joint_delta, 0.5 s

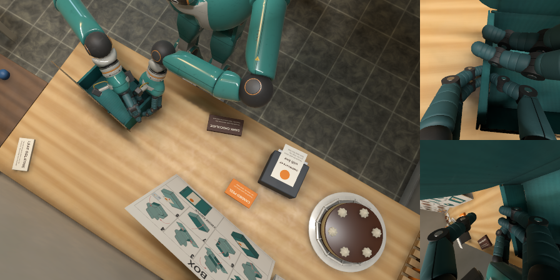R joints 71 32 -55 96 -119 56 8, 524 95 100, 35 63 -69, -28 -63 -72, 39, tips 0 -33 145, 12 23 145, -12 22 145. L joints 78 47 -81 119 -144 79 2, 485 77 27, 61 -6 -79, -9 -100 1, 5, tips 0 7 141, 12 -15 148, -12 -15 147. Torso joints 481. Base. Camera 636 466 1105, -17 -13 -98, -57 82 -1

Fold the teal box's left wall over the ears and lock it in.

R508506506513499514511540t500497500i500537501m500543501 L504501502505501504502507t500504501i500496500m500496501 T498 B500500500
